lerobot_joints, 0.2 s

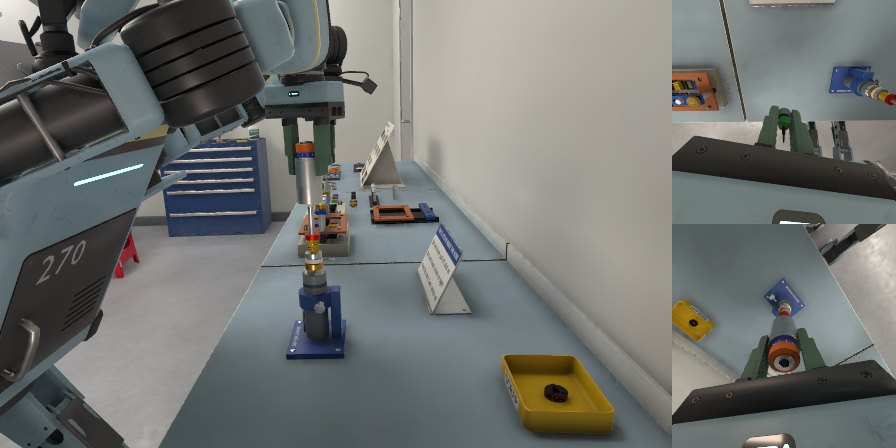R joints 138 -5 -79 78 -73 103 -158, 423 101 289, 0 -1 -100, -91 42 -1, 38. L joints 145 64 -91 113 111 -106 42, 426 325 275, -1 0 -100, -18 -98 0, 16. Torso joints 379. Base. Camera 543 -631 386, -11 96 -25, 99 10 -4
{"right_j1.pos": 138.3, "right_j2.pos": -5.1, "right_j3.pos": -79.4, "right_j4.pos": 78.3, "right_j5.pos": -72.9, "right_j6.pos": 102.8, "right_j7.pos": -158.4, "right_grip.pos": 34, "left_j1.pos": 145.5, "left_j2.pos": 63.9, "left_j3.pos": -90.7, "left_j4.pos": 112.9, "left_j5.pos": 110.6, "left_j6.pos": -106.4, "left_j7.pos": 41.6, "left_grip.pos": 15, "t1.pos": 379.2, "forward.pos": 0.0, "left.pos": 0.0, "turn_left.pos": 0.0}

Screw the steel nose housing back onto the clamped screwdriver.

{"right_j1.pos": 138.2, "right_j2.pos": -5.0, "right_j3.pos": -79.2, "right_j4.pos": 78.2, "right_j5.pos": -72.8, "right_j6.pos": 102.8, "right_j7.pos": -158.8, "right_grip.pos": 0, "left_j1.pos": 145.5, "left_j2.pos": 63.9, "left_j3.pos": -90.7, "left_j4.pos": 112.9, "left_j5.pos": 110.6, "left_j6.pos": -106.4, "left_j7.pos": 41.6, "left_grip.pos": 0, "t1.pos": 379.2, "forward.pos": 0.0, "left.pos": -0.1, "turn_left.pos": 0.0}
